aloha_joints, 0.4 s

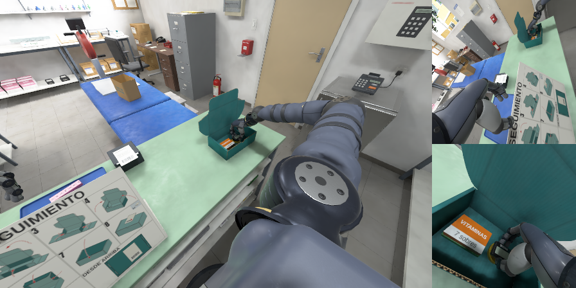R joints 93 94 -121 83 99 -25 -8, 430 -637 37, 0 0 -100, 99 -15 0, 29, tips 14 24 124, 23 67 125, 6 68 125, -10 43 56, -22 42 51. L joints 103 51 -81 111 103 -67 3, 483 114 331, 0 0 -100, -50 86 0, 42, tips 15 -18 124, 24 -75 125, 7 -75 125, -10 -41 66, -21 -39 60. Torso joints 749. Base. Head -50 44. Camera 103 -63 604, 46 -55 -70, -77 -64 0
[1.802, 0.886, -1.419, 1.934, 1.797, -1.177, 0.049, 0.43, 0.015, -0.018, 0.124, 0.024, -0.075, 0.125, 0.007, -0.075, 0.125, -0.010, -0.041, 0.066, -0.021, -0.039, 0.060, 1.615, 1.649, -2.110, 1.442, 1.727, -0.439, -0.141, 0.30, 0.014, 0.024, 0.124, 0.023, 0.067, 0.125, 0.006, 0.068, 0.125, -0.010, 0.043, 0.056, -0.022, 0.042, 0.051, 0.749, 0.000, 0.000, 0.000, -0.871, 0.769]

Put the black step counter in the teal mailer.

[1.802, 0.886, -1.419, 1.933, 1.797, -1.177, 0.049, 0.44, 0.015, -0.018, 0.125, 0.024, -0.075, 0.125, 0.007, -0.075, 0.126, -0.010, -0.041, 0.066, -0.022, -0.039, 0.059, 1.606, 1.640, -2.121, 1.434, 1.742, -0.418, -0.149, 0.15, 0.017, 0.044, 0.119, 0.023, 0.057, 0.122, 0.006, 0.059, 0.122, -0.010, 0.043, 0.056, -0.022, 0.042, 0.051, 0.749, 0.000, 0.000, -0.001, -0.870, 0.769]
